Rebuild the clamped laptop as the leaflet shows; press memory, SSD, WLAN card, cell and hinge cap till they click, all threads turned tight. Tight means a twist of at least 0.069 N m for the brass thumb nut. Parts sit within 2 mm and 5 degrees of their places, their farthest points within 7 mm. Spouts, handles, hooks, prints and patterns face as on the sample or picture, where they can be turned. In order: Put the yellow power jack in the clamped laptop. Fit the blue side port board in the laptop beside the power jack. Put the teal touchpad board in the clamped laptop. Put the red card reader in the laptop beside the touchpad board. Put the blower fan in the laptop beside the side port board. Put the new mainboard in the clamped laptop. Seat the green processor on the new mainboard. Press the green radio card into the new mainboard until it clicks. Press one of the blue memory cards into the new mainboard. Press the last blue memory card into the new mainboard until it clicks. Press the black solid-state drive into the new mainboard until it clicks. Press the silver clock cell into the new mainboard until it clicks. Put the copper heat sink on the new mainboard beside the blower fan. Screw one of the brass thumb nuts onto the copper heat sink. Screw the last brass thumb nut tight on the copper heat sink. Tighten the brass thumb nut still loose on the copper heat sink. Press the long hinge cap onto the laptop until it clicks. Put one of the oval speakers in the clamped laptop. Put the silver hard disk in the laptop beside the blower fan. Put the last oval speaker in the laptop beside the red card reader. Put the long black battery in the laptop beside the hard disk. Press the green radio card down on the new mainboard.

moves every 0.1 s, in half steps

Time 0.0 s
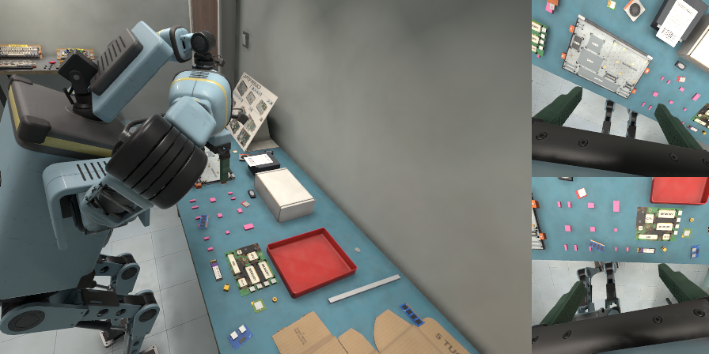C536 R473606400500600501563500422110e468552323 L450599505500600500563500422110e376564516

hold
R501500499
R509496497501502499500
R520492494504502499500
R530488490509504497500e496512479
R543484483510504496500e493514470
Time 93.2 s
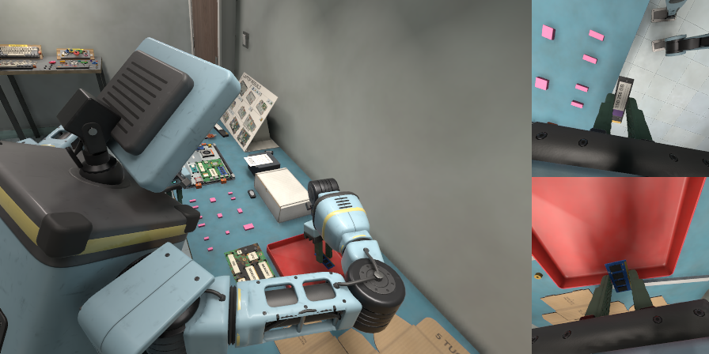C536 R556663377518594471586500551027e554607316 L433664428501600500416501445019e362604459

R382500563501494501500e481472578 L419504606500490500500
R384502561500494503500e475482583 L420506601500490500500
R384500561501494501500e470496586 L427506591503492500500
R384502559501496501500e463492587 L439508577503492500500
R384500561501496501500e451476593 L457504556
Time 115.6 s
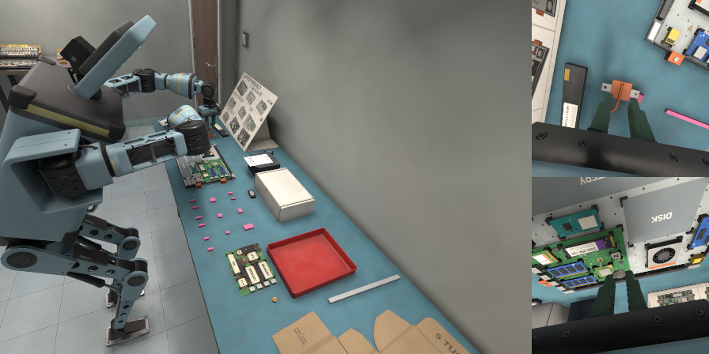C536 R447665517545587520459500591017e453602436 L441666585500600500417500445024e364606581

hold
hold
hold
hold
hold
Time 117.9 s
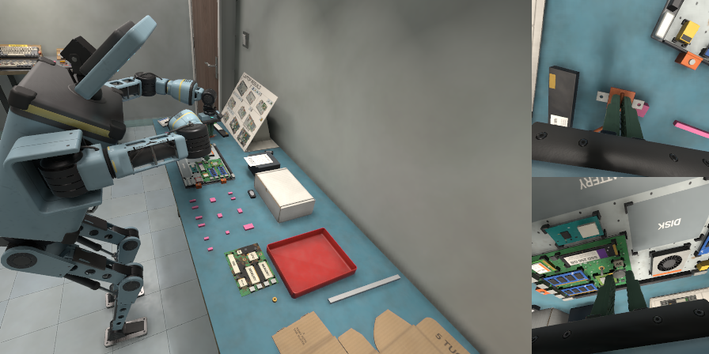C536 R448670517545587520459500591017e453604436 L440676585500600500417500445004e364610580

R500520500
R499520501
R499516501
R499510501
hold
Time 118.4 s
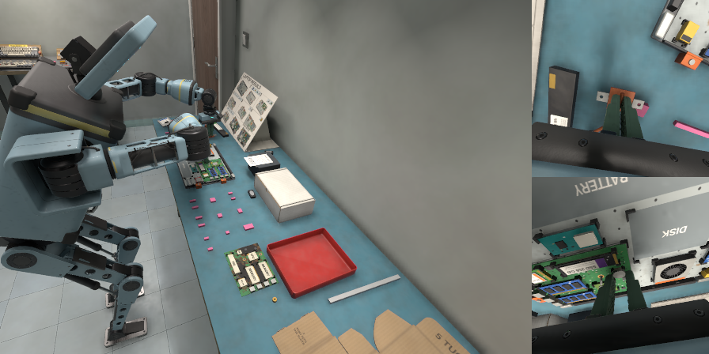C536 R448674517545587520459500591017e452607437 L440676585500600500417500444004e364610580

R500504500
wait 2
R503512500
R504520501
R507526501
R508532503
R508534503
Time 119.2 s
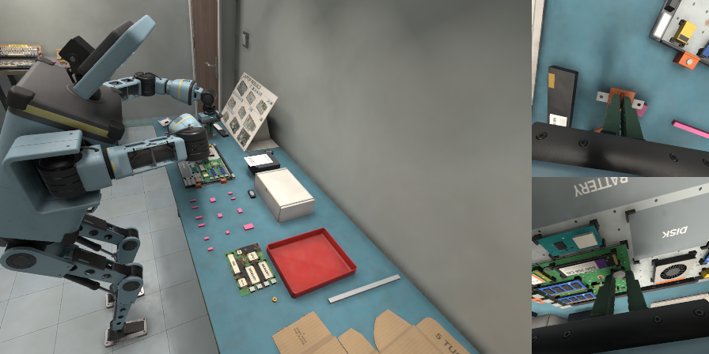C536 R448674517545587521459500591017e452608437 L440675585500600500417500444004e364610580

hold
hold
hold
R507526501
R504516501
R503506500
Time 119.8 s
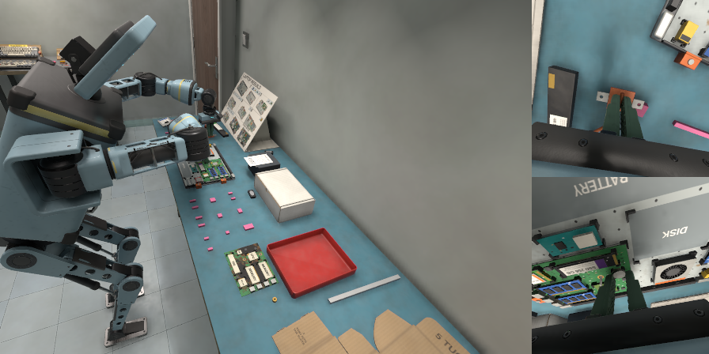C536 R448674517545587520459500591017e452608437 L440676585500600500417500444004e364610580

R500498500
R500496500
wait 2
R500498500
R500500500500500500510
R500500500500500500507
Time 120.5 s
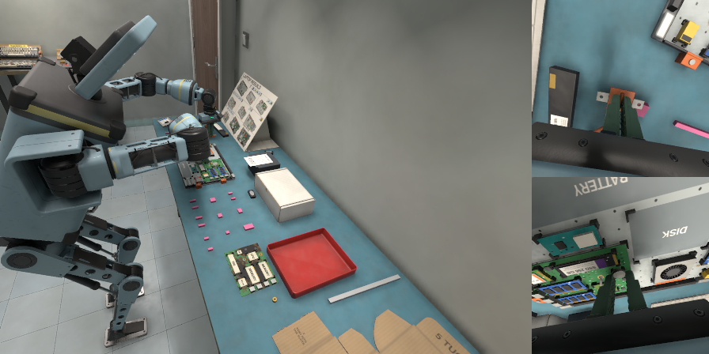C536 R448674517545587520459500591017e452607437 L440676585500600500417500444004e364610580

hold
hold
R499500499
R499494499 L500496500
R501488499 L501490499
R501474496500502500500 L501476493
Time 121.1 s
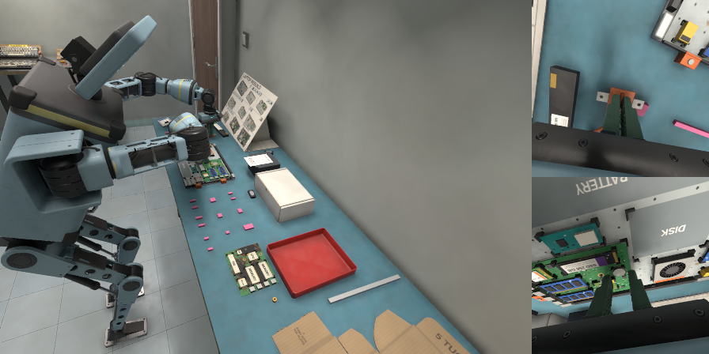C536 R448673517545587520459500591024e453607437 L440675585500600500417500444004e364610580

R504460487501502501500 L504466482500502500500
R513454468501506504500e521466465 L510460459500504500500
R526456444501510507503 L515458435501504501500
R537468415501514510500 L520464410500506500500e524478490
R547482391504516513500 L523476393500508500500e535482485
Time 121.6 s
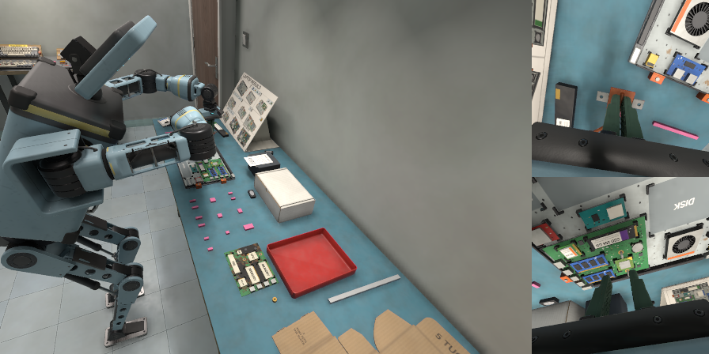C536 R453662506542589518465497594027e459600425 L443665572500600500415500447004e366606579

R552490379504518513500 L528488380500508500500e544492479
R553492374503520514500 L529494376500508500500e554494472
R553494374503522514500 L528500377500510500500e560496466
R555496376503522514500 L526500379500510500500e561500462
R555498373503522514500 L526506379500508500500e564506457
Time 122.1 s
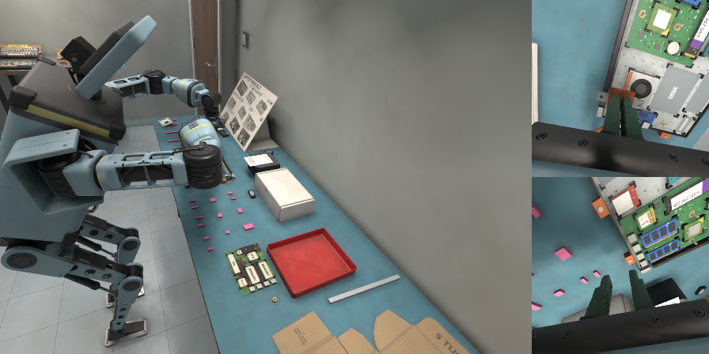C536 R467660473533593515484490598027e468599390 L451664540500600501411500454004e380604572

R555496373501520513500 L528512383499508499500e563504452
R553498374501520513500 L525518397499506499500
R553498377501522513500 L519518417500506500500
R553502374500522511500e461506384 L512518441
R555502376500522511500e455504395 L509512463500502500500
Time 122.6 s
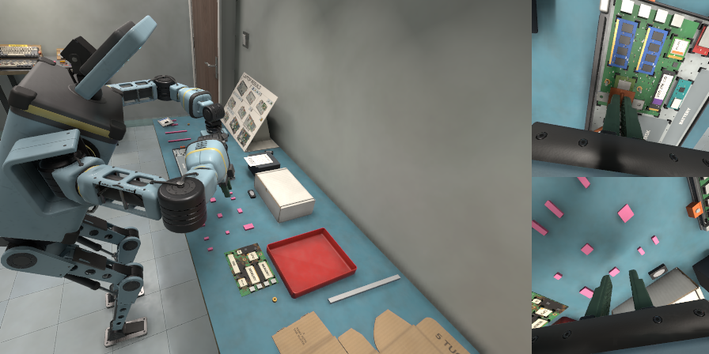C536 R482659438525596511505487599027e462601355 L456668514500600500409500459004e394606560

R553504377499522513500e453504406 L503506483
R552504376499522513500
R553506374499522513500
R555508373500522511500
R555508376499522510500
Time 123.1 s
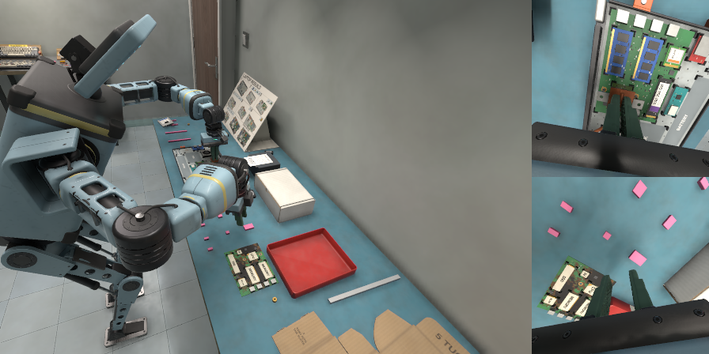C536 R496661405515599508526489596027e449604334 L457669512500600500409500459004e395607559

R555510376497522511500
R555510376497522511500
R553512377496522510500
R553514374496522510500e490498490
R555512376497522508500
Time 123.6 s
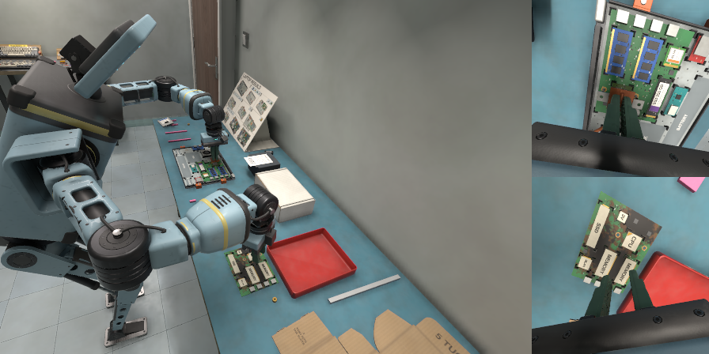C536 R511664371506600503546495589027e443605327 L457668512500600500409500460004e395606559

R550510389496520507500
R540512404496518507500
R530506434496512504500
R520504458497508503500
R510502482
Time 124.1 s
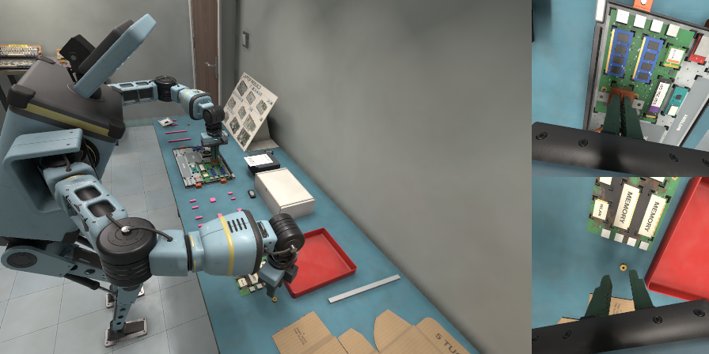C536 R521666349500600500558500581027e446606330 L457669512500600500409500460004e395606559

hold
hold
hold
R501510501e499514499 L500504500e499512504
R501522504 L501510501e500514503
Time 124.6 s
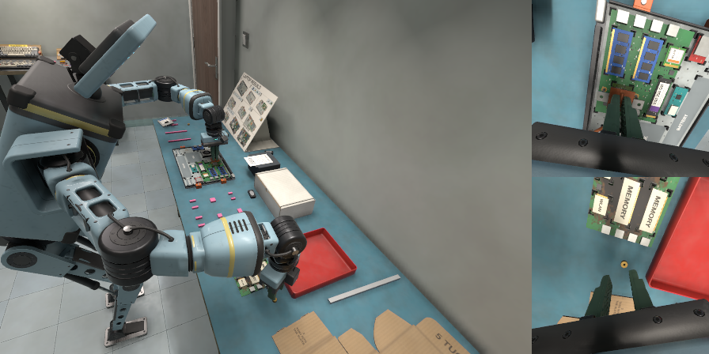C536 R521667349500600500559500581027e446607330 L457669512500600500409500460004e395607559

R503538506 L499516501
R506544511 L501512501
R503548509 L499520501
R503536506 L500516500
R501524501 L500510500
